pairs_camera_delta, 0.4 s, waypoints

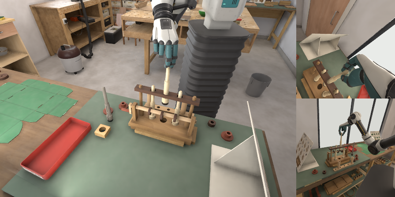R 69 -123 542, 0 82 57, 10 57 -82, 6, tips 15 37 124, 24 59 126, 6 57 125, -10 43 56, -22 42 51. Base. Camera 607, 1 -76 -65

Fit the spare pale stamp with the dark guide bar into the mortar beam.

position x=-1 y=+43 z=+37 rotation rx=+0.4 ry=+0.0 rz=+0.0 grip=-5 thumb thumb_x=+1 thumb_y=+9 thumb_z=-3 index index_x=-1 index_y=-6 index_z=-2 middle middle_x=+0 middle_y=-3 middle_z=-1 ring ring_x=+0 ring_y=+0 ring_z=+0 little little_x=+1 little_y=+0 little_z=+0 | base forward=+0 left=+0 turn_left=+0.0
